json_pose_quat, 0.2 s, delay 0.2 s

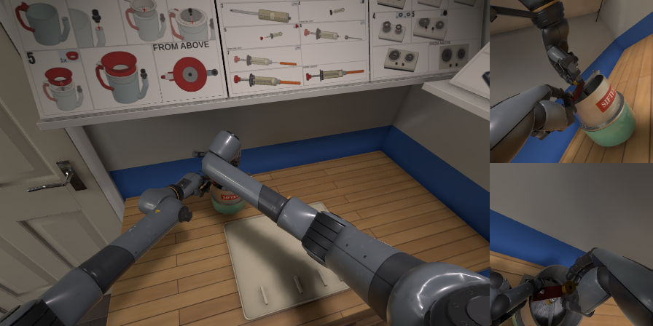R 742 -173 172, 0 1 -100, 90 -44 0, 25, tips 17 27 123, 26 69 124, 6 69 124, -13 41 60. L 722 -72 120, 32 -34 -89, -61 64 -46, 0, tips 35 -77 94, 29 -110 121, 6 -40 65, -13 -37 60. Base. Camera 145 -28 743, 71 -25 -66, -33 -94 0
{"right": {"position": [0.742, -0.173, 0.172], "rotation": [0.004, -0.847, -0.531, -0.006], "gripper": 0.025, "thumb": [0.017, 0.027, 0.123], "index": [0.026, 0.069, 0.124], "middle": [0.006, 0.069, 0.124], "ring": [-0.013, 0.041, 0.060]}, "left": {"position": [0.722, -0.072, 0.120], "rotation": [0.089, -0.363, 0.901, -0.222], "gripper": 0.000, "thumb": [0.035, -0.077, 0.094], "index": [0.029, -0.110, 0.121], "middle": [0.006, -0.040, 0.065], "ring": [-0.013, -0.037, 0.060]}, "base": [0.000, 0.000, 0.000]}

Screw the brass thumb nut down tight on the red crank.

{"right": {"position": [0.742, -0.175, 0.172], "rotation": [0.002, -0.565, -0.825, -0.006], "gripper": 0.021, "thumb": [0.017, 0.028, 0.124], "index": [0.026, 0.067, 0.125], "middle": [0.006, 0.066, 0.125], "ring": [-0.013, 0.041, 0.067]}, "left": {"position": [0.722, -0.070, 0.110], "rotation": [0.084, -0.364, 0.904, -0.207], "index": [0.029, -0.096, 0.125]}}
